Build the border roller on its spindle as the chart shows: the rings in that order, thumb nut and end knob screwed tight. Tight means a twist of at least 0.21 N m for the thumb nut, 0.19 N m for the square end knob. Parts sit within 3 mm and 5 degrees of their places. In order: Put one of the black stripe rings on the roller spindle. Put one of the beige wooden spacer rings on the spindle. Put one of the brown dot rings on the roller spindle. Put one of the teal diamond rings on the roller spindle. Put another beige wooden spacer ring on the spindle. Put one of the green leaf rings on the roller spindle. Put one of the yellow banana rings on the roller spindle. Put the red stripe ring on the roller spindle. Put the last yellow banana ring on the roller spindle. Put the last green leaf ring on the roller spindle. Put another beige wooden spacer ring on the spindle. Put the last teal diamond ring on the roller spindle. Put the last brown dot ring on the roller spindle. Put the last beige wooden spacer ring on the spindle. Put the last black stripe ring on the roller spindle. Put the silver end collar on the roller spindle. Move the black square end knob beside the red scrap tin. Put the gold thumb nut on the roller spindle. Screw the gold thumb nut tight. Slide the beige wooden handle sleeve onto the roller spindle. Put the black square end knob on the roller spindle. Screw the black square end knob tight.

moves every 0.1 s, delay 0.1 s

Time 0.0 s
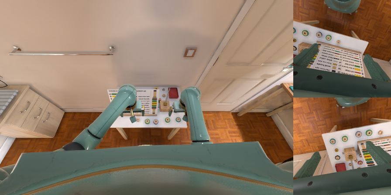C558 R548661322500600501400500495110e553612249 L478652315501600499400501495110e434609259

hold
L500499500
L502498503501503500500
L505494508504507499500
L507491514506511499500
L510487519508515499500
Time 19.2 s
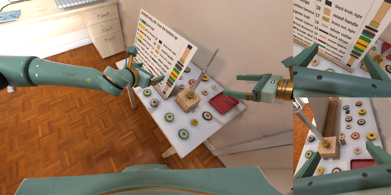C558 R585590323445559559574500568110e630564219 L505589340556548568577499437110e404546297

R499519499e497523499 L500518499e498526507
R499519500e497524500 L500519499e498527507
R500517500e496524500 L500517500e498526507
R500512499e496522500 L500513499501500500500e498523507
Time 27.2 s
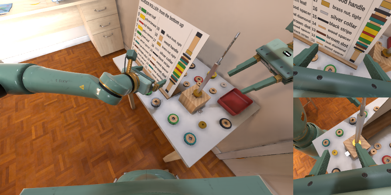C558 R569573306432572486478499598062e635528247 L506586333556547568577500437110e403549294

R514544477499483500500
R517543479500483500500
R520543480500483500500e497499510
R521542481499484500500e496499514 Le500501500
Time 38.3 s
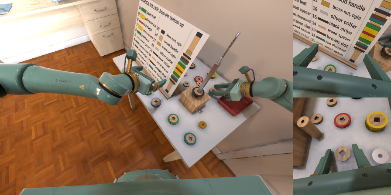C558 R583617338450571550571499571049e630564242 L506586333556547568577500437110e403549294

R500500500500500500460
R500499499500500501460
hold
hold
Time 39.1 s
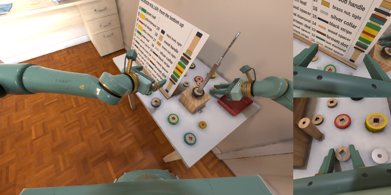C558 R583614338450571550570499571035e631562242 L506586333556547568577500437110e402549294

R488466499500495500500
R483459499500492501500
R479453498500489501500
R477450497500488500500
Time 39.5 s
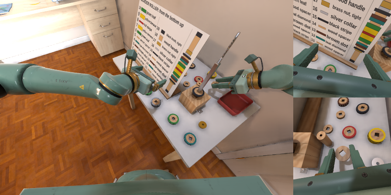C558 R576597338445571544562499578035e633556246 L506586333556547568577500437110e403549294

R478448495500487500500
R481447494500486500500
R484446492500486501500
R488446491500487501500
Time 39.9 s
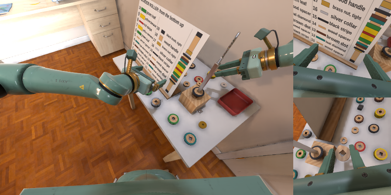C558 R569577336439571534548499588035e632552253 L506586333556547568577500437110e403549294

R491446489500487501500
R493445488500487500500
R494445487500487500500
R493446486500487501500
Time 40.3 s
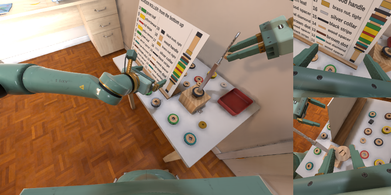C558 R565551330433571521528499596035e630548262 L506586333556547568577500437110e403549294

R489448484500486501500
R484451483500485500500
R478461483499486500500
R474474485499487500500
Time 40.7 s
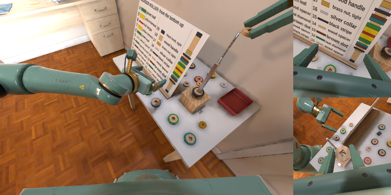C558 R560532324430571508510499600035e624541274 L506586333556547568577500437110e403549294

R479490489500491500500
R486501493500495501500
R493504497500498501500
hold
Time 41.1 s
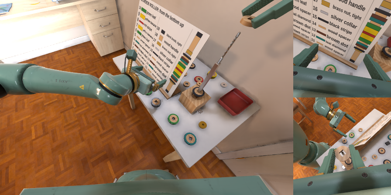C558 R552529320430571499498499600035e621540278 L506586333556547568577500437110e402549294

hold
hold
R499504498
R497509497
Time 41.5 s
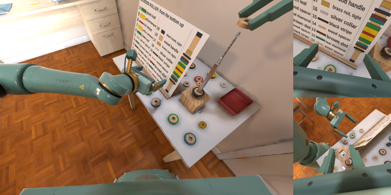C558 R552529320430571499498499600035e621541278 L506586333556547568577500437110e403549294

R497510498
R499510499
R500521500
R500534499
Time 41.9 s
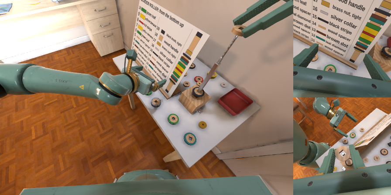C558 R551536319430571499498499600035e623544276 L506586333556547568577500437110e403549294

R500541499
R500541499e505519484
R500532500
R500523499
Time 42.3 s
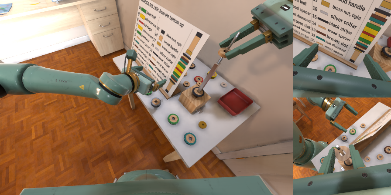C558 R551552320429571499498499600035e625552269 L506586333556547568577500437110e402549294

R500518499
R501518499
R501527500
R500538500
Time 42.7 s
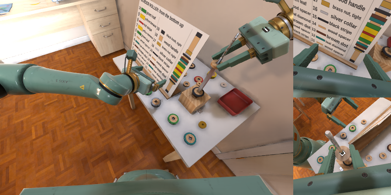C558 R551563320429571499498499600035e626555266 L506586333556547568577500437110e403549294

R500545499
R500547499
R500547500
R500544500
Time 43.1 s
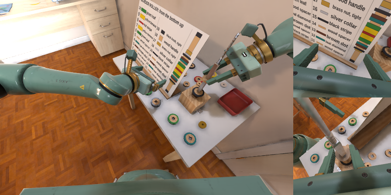C558 R551581320429571499498499600035e627561260 L506586333556547568577500437110e402549294

R500534499
R500523499
R500511500
hold
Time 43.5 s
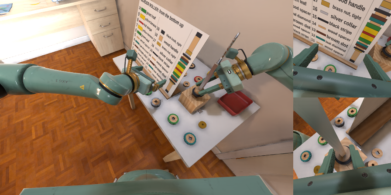C558 R551594320429571499498499600035e626564258 L506586333556547568577500437110e403549294

hold
R500500499500501500515
hold
hold
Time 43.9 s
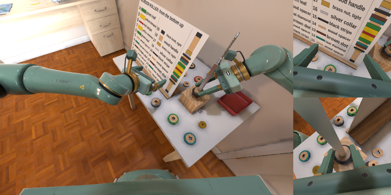C558 R551594320429571500499499600050e626564258 L506586333556547568577500437110e403549294

hold
R501499500
R507496501
R513493503
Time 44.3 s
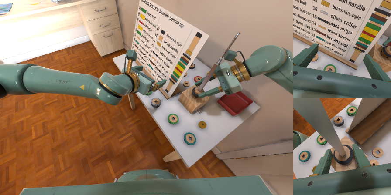C558 R552594320429571499499499600050e627563258 L506586333556547568577500437110e403549294

R519490510500501500500
R521489520500502500500
R512493533500504500500
R500499544500506500513
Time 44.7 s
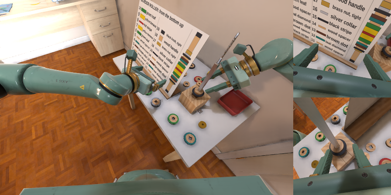C558 R559590326429571501501499600050e626562262 L506586333556547568577500437110e403549294

R490505548500507500500
R485510547501507500500
R482514545501508501500
R481516544501509501500
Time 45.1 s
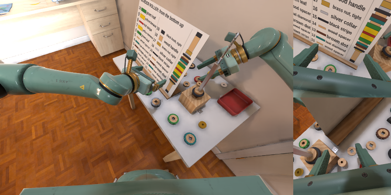C558 R555593347429570507510500599063e615567276 L506586333556547568577500437110e403549294

R481517544501509501500
R481517544501509500500e466510526
R482516544501510499500
R484515544501511499500
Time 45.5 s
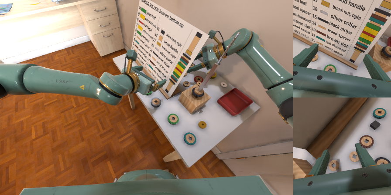C558 R547600365429569516523500597063e600570288 L506586333556547568577500437110e403549294

R488514540501510498500
R492513533500508498500
R495512522500506498500
R497511512
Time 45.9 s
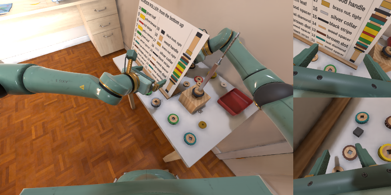C558 R542607382433570525535500594063e588567296 L506586333556547568577500437110e403549294

R499506505
R499502502
hold
hold
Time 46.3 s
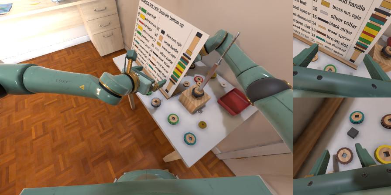C558 R542608384434571526536499593063e586567297 L506586333556547568577500437110e403549294

R500514499
R500527499
R500524500
R500511500
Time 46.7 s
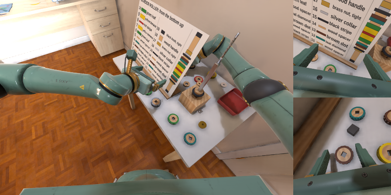C558 R542616383434571526536500593063e583569297 L506586333556547568577500437110e403549294

hold
hold
R500499500500500500460
R500499500500500500460
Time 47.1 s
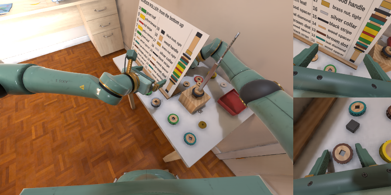C558 R542617384434570526536499593050e582569298 L506586333556547568577500437110e403549294

R499499499500500500460
R500500499500500500490
R500499499500500500490
R500496499500501500490
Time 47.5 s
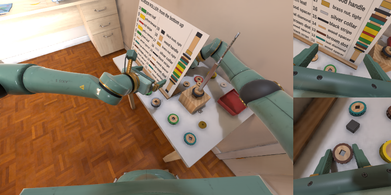C558 R542617384434571526536499593049e582569297 L506586333556547568577500437110e403549294

R500492499
R502484497
R503477493
R504469486
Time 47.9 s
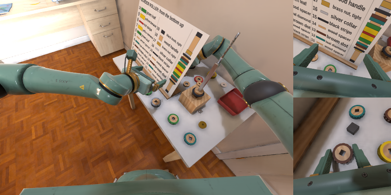C558 R542611382435571527537499593049e587569295 L506586333556547568577500437110e403549294

R505464480
R507459475e529498484
R509457472
R510457471
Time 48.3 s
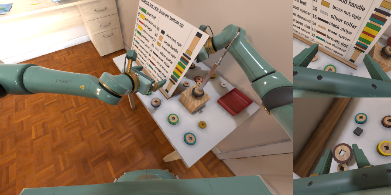C558 R546593371435571527537499593049e600568288 L506586333556547568577500437110e403549294

R510458471
R510456472
R510455473500498500500
R510454475
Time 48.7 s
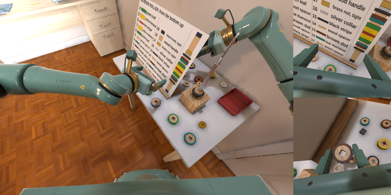C558 R550577360435571527537498593049e611562282 L506586333556547568577500437110e403549294

R510454476
R510453476
R510453477e511482495
R509453477e509482497
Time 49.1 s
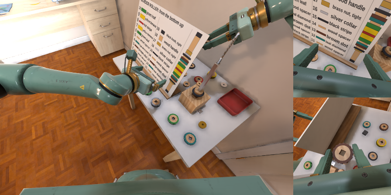C558 R554557350435571527536498593049e618554279 L506586333556547568577500437110e402549294

R507453476499499501500
R505453474
R503455471500499500500
R499459466
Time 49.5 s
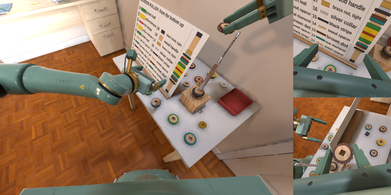C558 R557536337435571526536499593049e621545277 L506586333556547568577500437110e403549294

R495466463500499500500
R491477463
R489488467500498501500
R491498476
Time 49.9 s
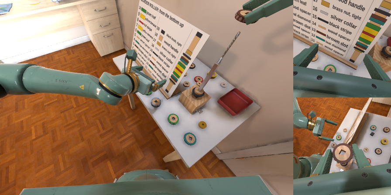C558 R553528322434571525534498594049e624541274 L506586333556547568577500437110e403549294

R494504485
R497504493
hold
hold
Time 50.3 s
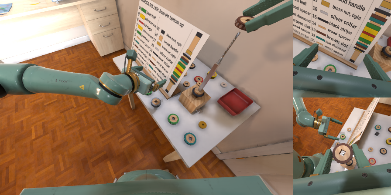C558 R552529320434571525534499594049e625543272 L506586333556547568577500437110e403549294

R498504499
R496509499
R497509500e499508499
R499510499
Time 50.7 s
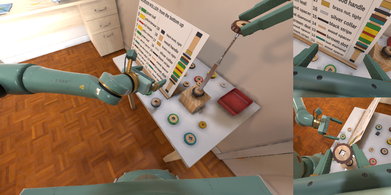C558 R551532320433570525534499594049e625545272 L506586333556547568577500437110e403549294

R500521499
R501533500
R501540500
R500541499
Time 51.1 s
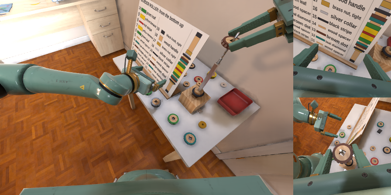C558 R551545320433570525534499594049e628551265 L506586333556547568577500437110e402549294

R500533499
R500523499
R500517499
R500517499
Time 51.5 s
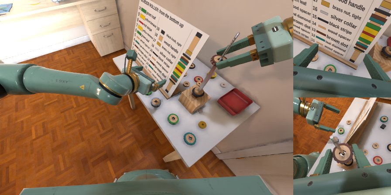C558 R551558320433570525534499594049e629554259 L506586333556547568577500437110e403549294

R500525499e501510490
R500535500
R500542500
R500546499
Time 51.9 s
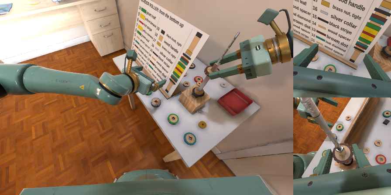C558 R551574320433570524533499594049e630558254 L506586333556547568577500437110e403549294

R500546499
R500544499
R500534499
R500522499
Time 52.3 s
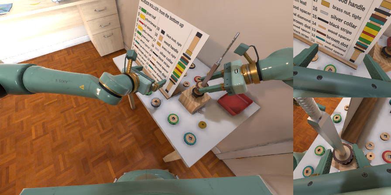C558 R551590320433570524533499594049e629564249 L506586333556547568577500437110e402549294

R500510500
hold
hold
hold
R500500500500500500514
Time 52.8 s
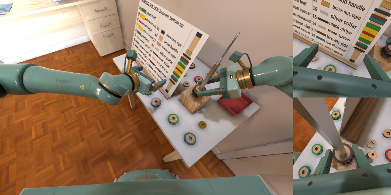C558 R551592320433570524534499594049e629565248 L506586333556547568577500437110e403549294

R501499499
R506496496
R513492493
R518491486500497500500e510481483
